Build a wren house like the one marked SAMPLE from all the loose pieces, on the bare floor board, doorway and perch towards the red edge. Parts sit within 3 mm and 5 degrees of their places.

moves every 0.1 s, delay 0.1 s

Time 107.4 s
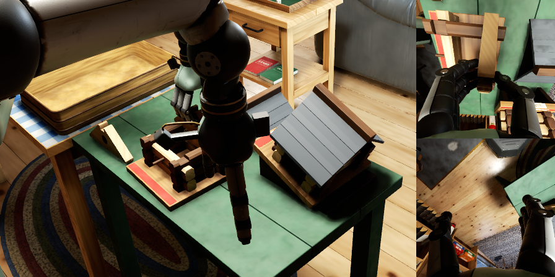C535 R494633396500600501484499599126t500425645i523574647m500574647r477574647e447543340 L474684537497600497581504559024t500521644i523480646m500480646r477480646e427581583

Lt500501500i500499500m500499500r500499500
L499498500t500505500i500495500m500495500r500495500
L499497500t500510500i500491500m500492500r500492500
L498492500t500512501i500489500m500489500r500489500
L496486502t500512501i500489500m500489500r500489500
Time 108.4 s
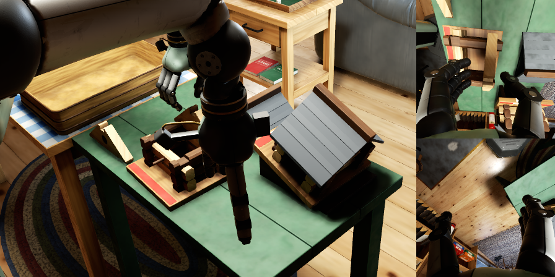C535 R494632396500600501484499599126t500425645i523574647m500574647r477574647e448542340 L464673545497600498580503560055t500537645i523465646m500465647r477465646e413575591

L453515525500499500500
L451518522500498500500
L451519518
L449519514501499499500
L447519512501498499500
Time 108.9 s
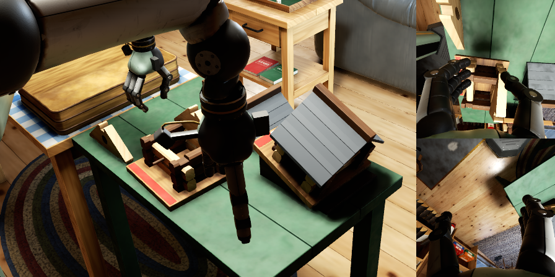C535 R494632396500600501484499599126t500425645i523574647m500574647r477574647e448542340 L438683558499600499579502562055t500538645i523465646m500465647r477464646e386582599

L448519508
L448519505501499500500
L452517502501499500500
L457515500
L469511499500499499500
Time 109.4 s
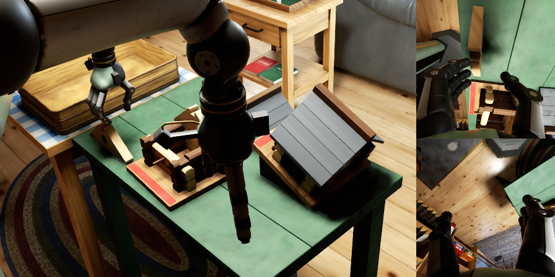C535 R494632396501600501484499599126t500425645i523574647m500574647r477574647e448542341 L412693562499600500577501564055t500538645i523465646m500465647r477464646e360585599

L482507498e481503495
L492503498
hold
L499499500
hold
